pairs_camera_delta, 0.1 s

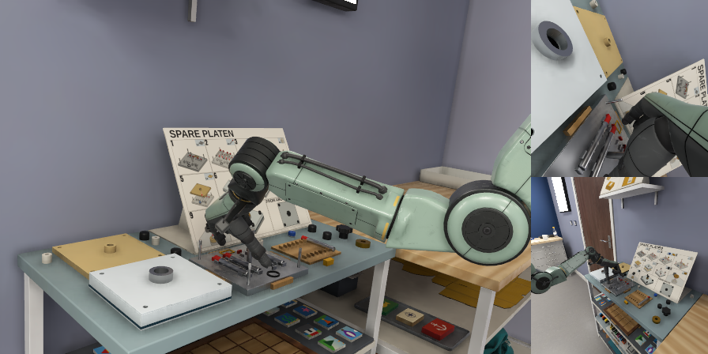R -50 147 925, 29 79 55, -71 -20 67, 78, tips 20 -10 148, 19 122 149, 8 52 90, -14 48 80. Base. Camera 377, 9 -98 -19

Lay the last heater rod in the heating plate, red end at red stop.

position x=+0 y=-3 z=+0 rotation rx=+0.0 ry=+0.1 rz=+0.0 grip=-1 thumb thumb_x=+0 thumb_y=+1 thumb_z=+0 index index_x=+1 index_y=+1 index_z=+0 middle middle_x=+0 middle_y=+0 middle_z=-1 ring ring_x=+0 ring_y=+0 ring_z=+0
